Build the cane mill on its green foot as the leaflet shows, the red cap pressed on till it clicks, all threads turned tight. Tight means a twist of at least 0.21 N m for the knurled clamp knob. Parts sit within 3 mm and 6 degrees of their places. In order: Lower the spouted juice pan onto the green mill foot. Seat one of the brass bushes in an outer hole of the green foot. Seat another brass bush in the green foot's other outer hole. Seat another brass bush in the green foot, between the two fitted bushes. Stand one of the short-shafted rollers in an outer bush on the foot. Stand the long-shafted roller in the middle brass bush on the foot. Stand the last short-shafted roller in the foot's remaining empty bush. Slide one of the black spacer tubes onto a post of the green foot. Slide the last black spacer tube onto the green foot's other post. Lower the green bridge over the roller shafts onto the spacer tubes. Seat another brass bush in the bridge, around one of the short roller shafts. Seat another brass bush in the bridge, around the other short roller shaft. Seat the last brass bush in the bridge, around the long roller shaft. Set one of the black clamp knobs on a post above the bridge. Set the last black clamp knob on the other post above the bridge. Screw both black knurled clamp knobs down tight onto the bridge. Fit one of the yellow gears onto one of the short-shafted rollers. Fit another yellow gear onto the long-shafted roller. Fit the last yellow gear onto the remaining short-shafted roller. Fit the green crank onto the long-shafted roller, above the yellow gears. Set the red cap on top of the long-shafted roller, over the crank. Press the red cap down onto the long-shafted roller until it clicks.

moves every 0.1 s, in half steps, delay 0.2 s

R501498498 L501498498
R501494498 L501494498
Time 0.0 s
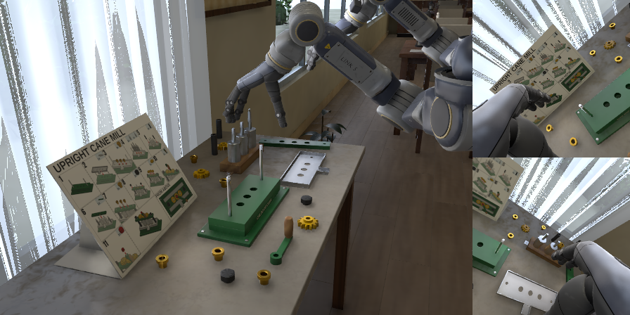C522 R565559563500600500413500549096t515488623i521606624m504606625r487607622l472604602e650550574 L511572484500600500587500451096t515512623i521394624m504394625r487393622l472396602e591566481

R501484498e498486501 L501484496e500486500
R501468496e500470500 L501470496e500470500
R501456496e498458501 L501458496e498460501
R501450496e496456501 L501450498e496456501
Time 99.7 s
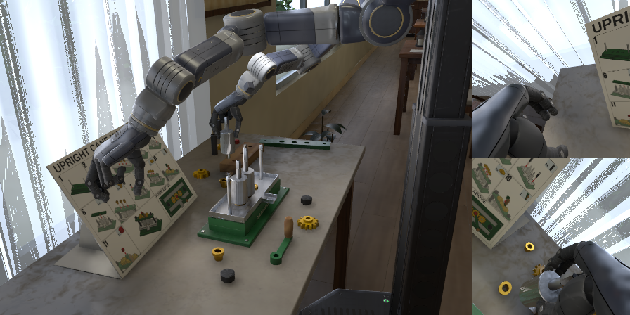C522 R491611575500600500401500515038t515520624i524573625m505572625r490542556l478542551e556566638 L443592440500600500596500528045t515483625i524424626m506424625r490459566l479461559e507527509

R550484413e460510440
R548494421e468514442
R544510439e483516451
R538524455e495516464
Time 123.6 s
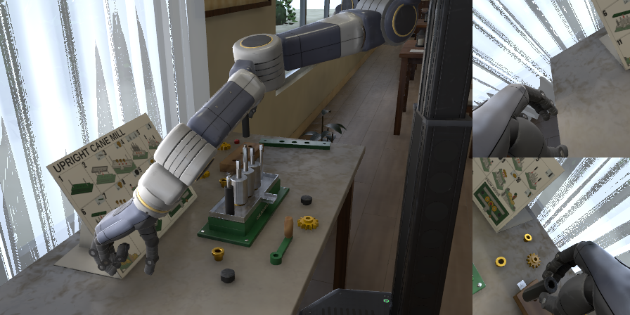C522 R506600591500600500400500492016t515532624i524563625m506562625r490543556l478542551e576551659 L455607400500600500599500485045t515483625i524424626m506424625r490459566l479461559e512536459

R531470403498474499500e421502459
R526474417499478498500e427500457
R520478435500482500500e442498461
R513488463e469498477
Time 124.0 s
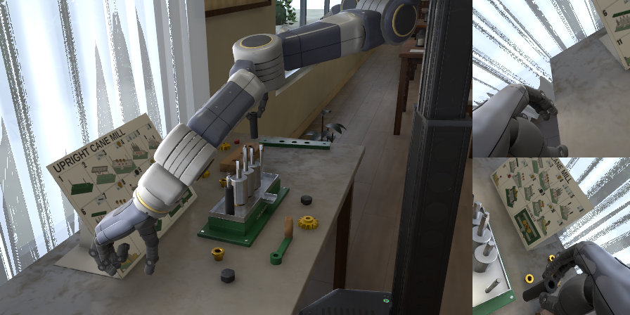C522 R512593566500600500405500470016t515532624i524563625m506562625r490543556l478542551e556551649 L455607400500600500599500485045t515483625i524424626m506424625r490459566l479461559e512536459

hold
hold
hold
hold
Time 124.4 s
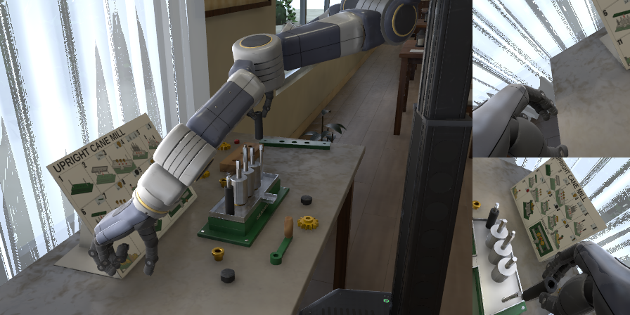C522 R514591559500600500407500464016t515532624i524563625m506562625r490543556l478542551e552551646 L454607400500600500599500485045t515483625i524424626m506424625r490459566l479461559e512536459

hold
hold
hold
R501498504
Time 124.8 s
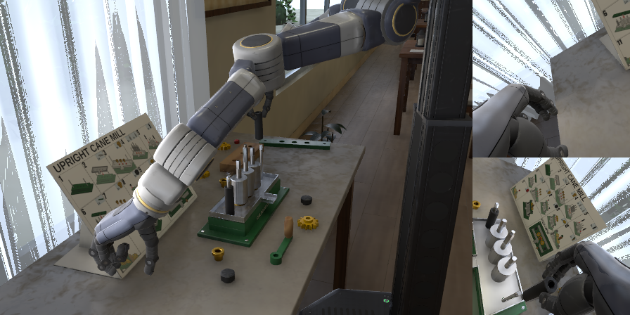C522 R514591559500600500407500464016t515532624i524563625m506562625r490543556l478542551e552551646 L455607400500600500599500485045t515483625i524424626m506424625r490459566l479461559e512536459

hold
hold
hold
R510506491497500503500
R515514486495500505500
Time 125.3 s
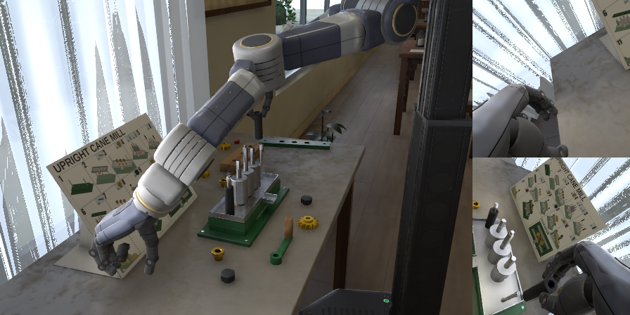C522 R514591560500600500407500464016t515532624i524563625m506562625r490543556l478542551e552551646 L455607400500600500599500485045t515483625i524424626m506424625r490459566l479461559e512536459

R513516488495500503500
R507516494
R504518499
R502516501
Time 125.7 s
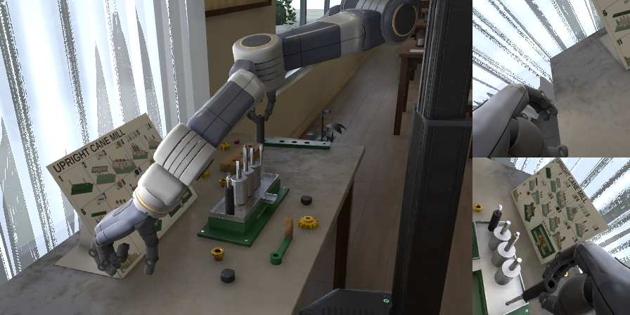C522 R516594557498600497407497464016t515532624i524563625m506562625r490543556l478542551e554555646 L455607400500600500599500485045t515483625i524424626m506424625r490459566l479461559e512536459

hold
R502502501
hold
hold
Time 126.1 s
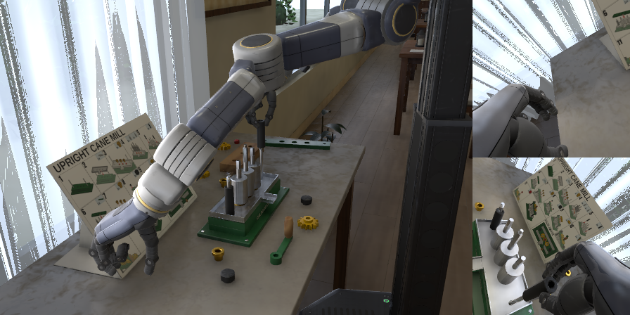C522 R516597557498600497407497464016t515532624i524563625m506562625r490543556l478542551e555556646 L455607400500600500599500485045t515483625i524424626m506424625r490459566l479461559e512536459

R502522501
R502546501
R503560503501500502500e519518501
R503564503e519518501
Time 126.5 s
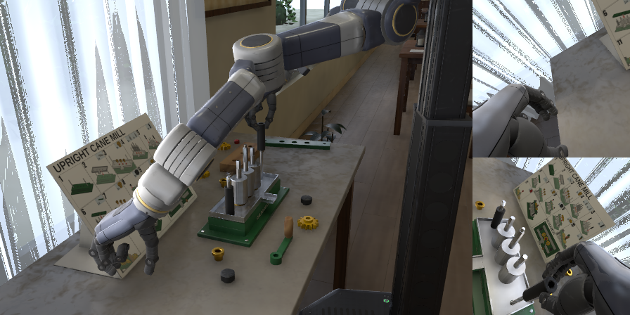C522 R516600557498600497407497464016t515532624i524563625m506562625r490543556l478542551e555557646 L455607400500600500599500485045t515483625i524424626m506424625r490459566l479461559e512536459

R502566501i499492497e520522497
R502564501e517522495
R502552501e514516496
R502538501t501510497i499495498m500495498e510512497
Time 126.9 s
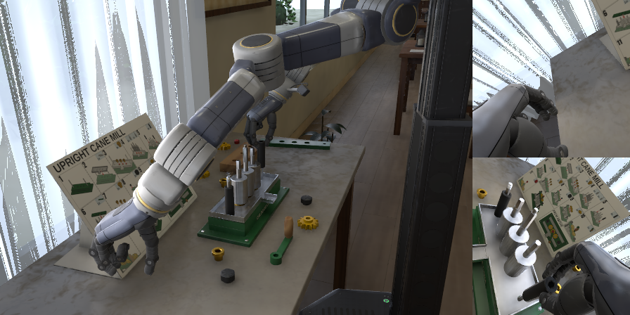C522 R516614557497600497407496464016t514531624i524563625m506562625r490543556l478542551e560561645 L455607400500600500599500485045t515483625i524424626m506424625r490459566l479461559e512536459

R502526501t500504499i499498499m500498499
R502518501t500499500i500501500m500501500
R502510501t500498500i500502500m500502500
Rt500497500i500503500m500503500
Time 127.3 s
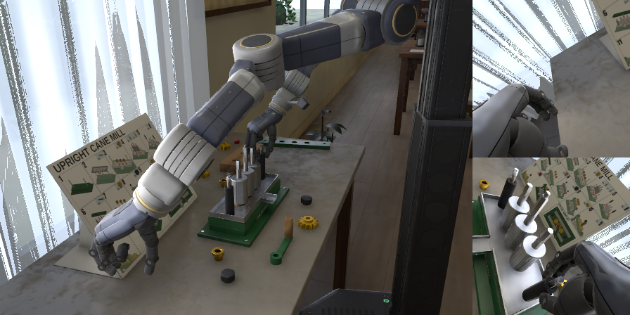C522 R516623557497600497407496464017t514531624i524563625m507563625r490543556l478542551e562564644 L455607400500600500599500485045t515483625i524424626m506424625r490459566l479461559e512536459

Rt500497500i500504500m500504500
hold
Rt501498500m500503500r500498502l500499502
R502486501t501498500r500499504l501498503
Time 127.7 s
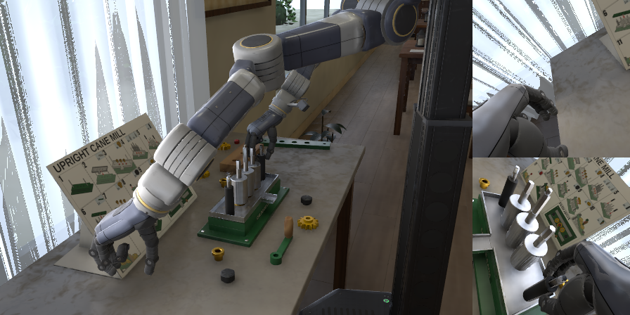C522 R516623557497600497407496464024t514527624i524567625m507566625r490543556l478542551e563565644 L455607400500600500599500485045t515483625i524424626m506424625r490459566l479461559e512536459

R502460501r500498507l501498505
R503448510500504500500t500491500i500508500m500508500l500499503
R501458527500514500500t500484501i500516501m500516501r500500504
R501478545500524500500t500482500i500518500m500518500r500500502l500500502e523496517
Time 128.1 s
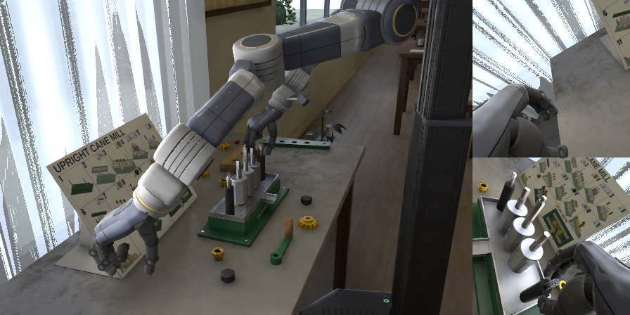C522 R516618557497600497407496465028t515526624i524568625m507569625r490541561l479540555e562564645 L455607400500600500599500485045t515483625i524424626m506424625r490459566l479461559e512536459

R503498559500532500500i500512500r500500502e538502519
R505512565499536498500r500500502e546508517
R506518564499538498500r500500502l500500502e547512513
R506518564500538500500r500499501e546510511
